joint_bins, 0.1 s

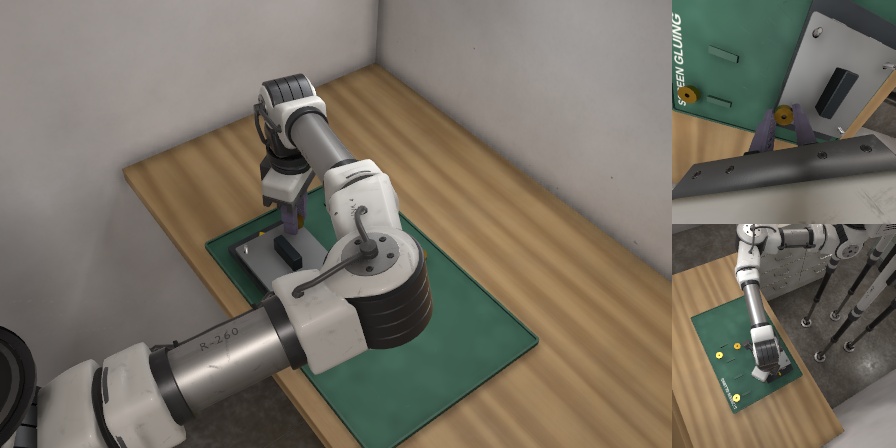R joints 8 101 -98 97 -80 81 133, 646 341 52, 0 0 -100, -71 -70 0, 25. Torso joints 632. Base. Camera 399 -345 819, 29 62 -73, 91 -41 1

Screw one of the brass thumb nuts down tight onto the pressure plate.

128 129 127 128 129 127 153 80 128 128 128 128
